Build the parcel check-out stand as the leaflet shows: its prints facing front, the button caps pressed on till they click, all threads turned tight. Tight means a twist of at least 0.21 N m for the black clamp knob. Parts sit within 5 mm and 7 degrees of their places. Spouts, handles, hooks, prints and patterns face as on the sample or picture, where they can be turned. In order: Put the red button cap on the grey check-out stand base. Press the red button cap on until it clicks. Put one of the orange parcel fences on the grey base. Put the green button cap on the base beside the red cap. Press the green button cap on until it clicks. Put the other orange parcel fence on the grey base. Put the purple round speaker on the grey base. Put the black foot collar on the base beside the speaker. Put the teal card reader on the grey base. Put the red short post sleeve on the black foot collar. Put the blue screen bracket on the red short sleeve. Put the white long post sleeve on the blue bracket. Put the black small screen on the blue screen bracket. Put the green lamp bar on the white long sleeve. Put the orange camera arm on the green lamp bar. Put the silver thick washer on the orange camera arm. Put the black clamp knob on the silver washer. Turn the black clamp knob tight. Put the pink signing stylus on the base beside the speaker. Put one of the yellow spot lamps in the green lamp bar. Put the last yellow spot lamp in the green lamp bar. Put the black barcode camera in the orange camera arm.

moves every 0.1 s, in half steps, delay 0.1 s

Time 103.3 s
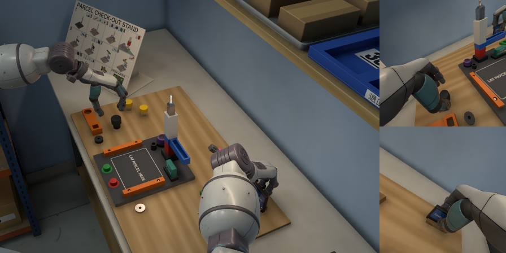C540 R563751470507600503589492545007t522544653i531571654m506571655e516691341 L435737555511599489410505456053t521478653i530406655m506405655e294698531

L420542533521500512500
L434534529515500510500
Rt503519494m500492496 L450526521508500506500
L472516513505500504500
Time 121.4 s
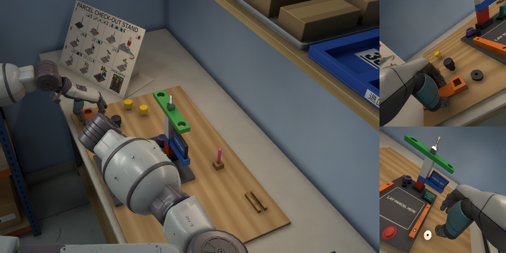C540 R476729464501600500589500545047t522524653i530592655m506592654e519676359 L416756563503600503410504456032t521471653i531419655m506418654e282709516

R500498500
Lt505467490
hold
Rt499496501i499506501m500494498
Rt499484502i496518502m500477484
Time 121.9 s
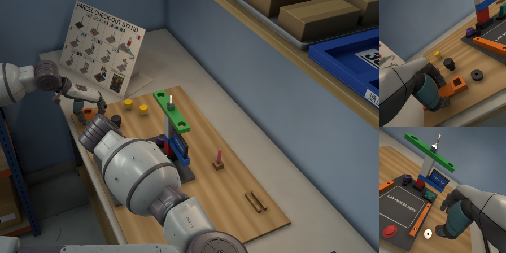C540 R476729464500600500589500545047t522524653i530592655m506592654e519677358 L416756563503600503410504456032t521471653i531419655m506418654e282709516

Rt500473501i494528501m501468465
Rt501471499i493527498m502470447
Rt501477497i495520496m502484460
Rt500486497m501498478
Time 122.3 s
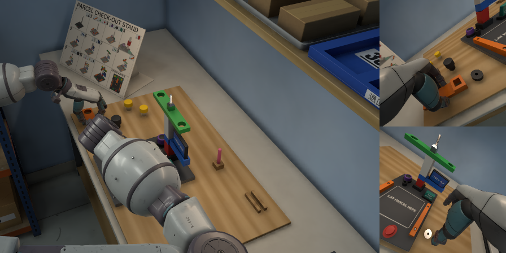C540 R476729464500600500589500545073t522496654i523622655m508556609e519677358 L416756563503600503410504456032t521471653i531419655m506418654e282709516

Rm501500490
hold
Rt500505501i500499500 L501498498500498500500
Rt500509501i500495501m500499499 L504480495500496500500
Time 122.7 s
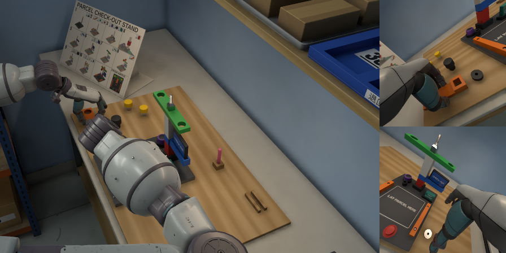C540 R476729464500600500589500545085t521486652i522629653m509555593e519677358 L416756563503600503410504456032t521471653i531419655m506418654e282709516

Rt500512501i500492501 L513458490501492498500e505492509
Rt500511500i500491501 L532446472501480498500
Rt500511500i500490501 L552446454500468500500
Rt500511500i500490500 L566446443499464502500
